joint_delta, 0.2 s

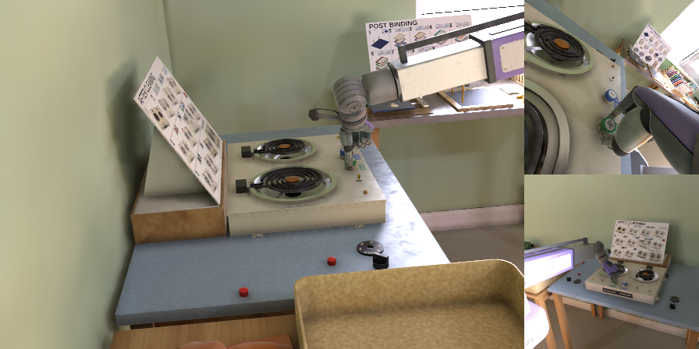R joints -7 79 169 -35 -91 110, 680 -31 84, 0 0 -100, -16 -99 0, 6, tips 15 29 122, 15 67 123, 7 32 70, -8 28 65, -16 31 57. Torso joints 692. Base. Camera 732 1395 662, 11 -91 -39, -99 -9 -8

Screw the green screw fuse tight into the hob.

R499499497495513484494t506516495i502483497m500500500r500500498l500500501 B500500500
